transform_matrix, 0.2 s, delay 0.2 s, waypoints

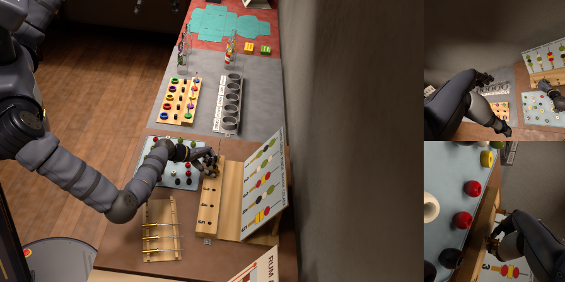R 666 -129 905, 58 -58 -58, 72 69 2, 4, tips 15 34 124, 16 61 125, 7 45 63, -10 43 56, -22 41 51. L 491 54 1453, 0 0 -100, -100 0 0, 96, tips 15 12 123, 21 -106 124, 4 -106 125, -13 -107 122, -28 -104 102. Base. Camera 195 -1145 1977, 31 71 -64, 94 -33 9
right matrix: -0.385 0.720 0.577 0.666 0.429 0.693 -0.579 -0.129 -0.817 0.025 -0.576 0.905; gripper: 0.004; thumb: 0.015 0.034 0.124; index: 0.016 0.061 0.125; middle: 0.007 0.045 0.063; ring: -0.010 0.043 0.056; little: -0.022 0.041 0.051
left matrix: 0.000 -1.000 -0.001 0.491 -1.000 0.000 -0.001 0.054 0.001 0.001 -1.000 1.453; gripper: 0.096; thumb: 0.015 0.012 0.123; index: 0.021 -0.106 0.124; middle: 0.004 -0.106 0.125; ring: -0.013 -0.107 0.122; little: -0.028 -0.104 0.102
base: 0.000 0.000 0.000

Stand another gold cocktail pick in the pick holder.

right matrix: -0.385 0.720 0.578 0.666 0.429 0.694 -0.579 -0.129 -0.817 0.025 -0.576 0.906; gripper: 0.011; thumb: 0.015 0.028 0.124; index: 0.015 0.066 0.125; middle: 0.007 0.046 0.066; ring: -0.010 0.041 0.060; little: -0.022 0.040 0.055
left matrix: 0.000 -1.000 -0.001 0.491 -1.000 0.000 -0.001 0.055 0.001 0.001 -1.000 1.453
